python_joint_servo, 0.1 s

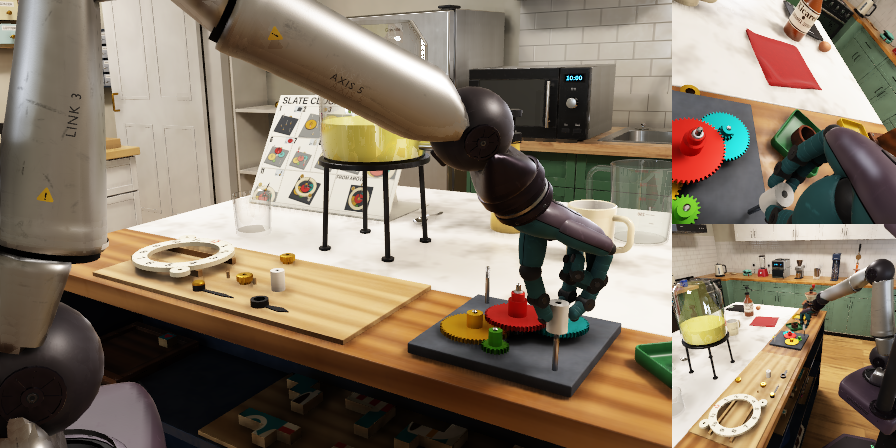R joints -11 15 -13 104 18 23 -16, 578 33 89, 4 4 -100, 100 6 4, 14, tips 14 31 124, 24 59 126, 6 61 125, -10 42 56, -22 42 51. Torso joints 613. Base. Camera 187 -543 359, 24 94 -25, 97 -26 -3
arm.servo_j([-0.196, 0.259, -0.220, 1.812, 0.308, 0.402, -0.287])
arm.gripper.move(0.014)
arm.move_thumb(0.014, 0.031, 0.124)
arm.move_index(0.024, 0.059, 0.126)
arm.move_middle(0.006, 0.061, 0.125)
arm.move_ring(-0.010, 0.042, 0.056)
arm.move_little(-0.022, 0.042, 0.051)
torso.move(0.613)
base.move(0.000, 0.000, 0.000)

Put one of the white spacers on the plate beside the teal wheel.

arm.servo_j([-0.191, 0.267, -0.214, 1.817, 0.317, 0.390, -0.295])
arm.gripper.move(0.000)
arm.move_thumb(0.016, 0.044, 0.121)
arm.move_index(0.023, 0.052, 0.124)
arm.move_middle(0.006, 0.055, 0.123)
arm.move_ring(-0.010, 0.042, 0.057)
arm.move_little(-0.021, 0.042, 0.051)
